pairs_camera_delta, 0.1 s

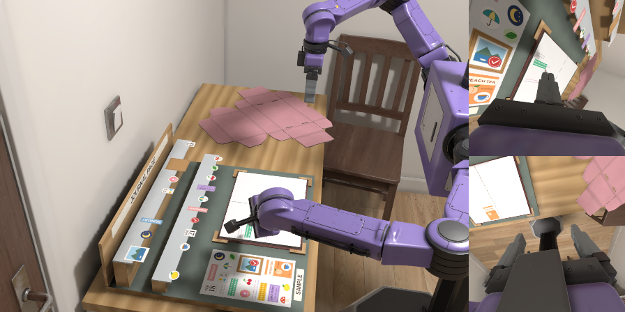R 221 -190 1450, -2 84 55, 18 -54 82, 94. L 50 161 1240, -19 24 95, -16 -96 21, 0. Base. Camera 919, 2 -84 -55

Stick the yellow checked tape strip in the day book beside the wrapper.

R: position x=+0 y=+0 z=+0 | L: position x=+39 y=-4 z=+26 rotation rx=-6.5 ry=+14.7 rz=+8.3
